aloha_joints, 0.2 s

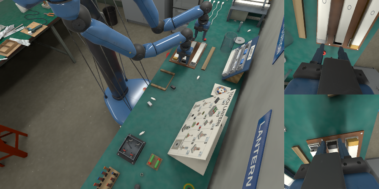R joints -51 32 64 0 -95 142, 420 212 30, 1 1 -100, -100 1 -1, 41. L joints 32 14 98 0 -113 -123, 446 448 69, 0 0 -100, -100 0 0, 48. Torso joints 599. Base. Camera 670 -611 908, -36 42 -83, 86 49 -12
[0.565, 0.253, 1.712, -0.001, -1.966, -2.140, 0.51, -0.899, 0.557, 1.115, 0.001, -1.655, 2.477, 0.43, 0.599, 0.000, 0.000, 0.000]

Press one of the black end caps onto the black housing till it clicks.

[0.565, 0.252, 1.711, -0.001, -1.965, -2.140, 0.51, -0.899, 0.569, 1.102, 0.001, -1.667, 2.477, 0.43, 0.599, 0.000, 0.000, 0.000]
